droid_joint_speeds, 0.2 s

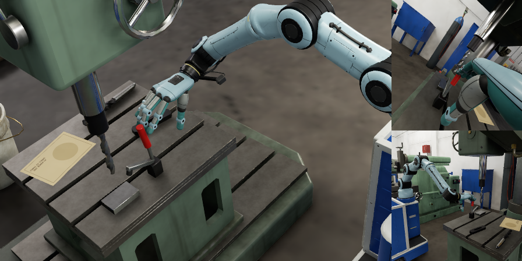R joints 91 48 16 64 72 79 -126, 455 -766 714, 53 1 -85, 85 0 53, 114, tips 18 -13 147, 25 122 149, 4 122 149, -15 125 145, -33 123 122. Camera 1199 276 1788, -48 -58 -66, -69 71 -12

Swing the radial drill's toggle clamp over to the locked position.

[-0.24, -0.07, -0.02, 0.01, -0.18, -0.36, 0.22, 0.00, 0.000, 0.000, 0.000, -0.001, 0.005, -0.005, -0.001, 0.008, -0.001, 0.000, 0.000, 0.000, 0.000, 0.000, 0.000]
